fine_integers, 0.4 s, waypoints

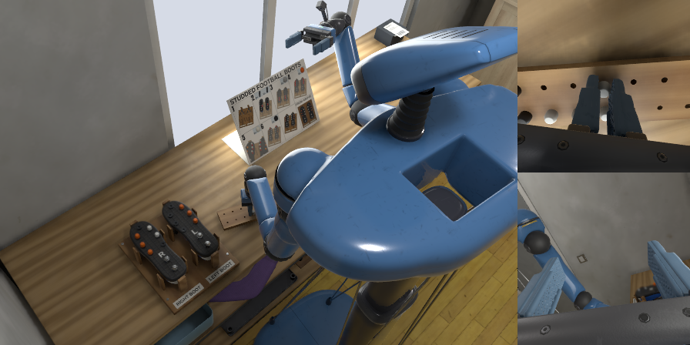R 565 -167 1445, -26 96 13, 93 29 -24, 94. L 460 70 837, 0 0 -100, 46 89 0, 14. Base. Camera -356 683 2388, 49 -38 -79, -57 -82 4
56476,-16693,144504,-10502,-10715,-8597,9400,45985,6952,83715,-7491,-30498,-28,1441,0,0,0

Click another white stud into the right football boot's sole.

56470,-16686,144508,-10502,-10714,-8597,9400,46523,18317,94191,-2673,-31229,35,0,0,-2,0
